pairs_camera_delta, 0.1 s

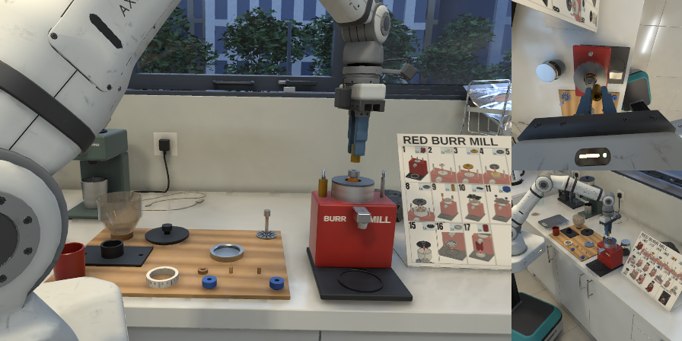R 194 -43 718, -2 98 21, 13 21 -97, 17. Base. Camera 1158, 2 -98 -21

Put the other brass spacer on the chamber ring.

position x=+42 y=+1 z=+11 rotation rx=+0.2 ry=+0.1 rz=-0.3 grip=-9 | base forward=+0 left=+0 turn_left=+0.0
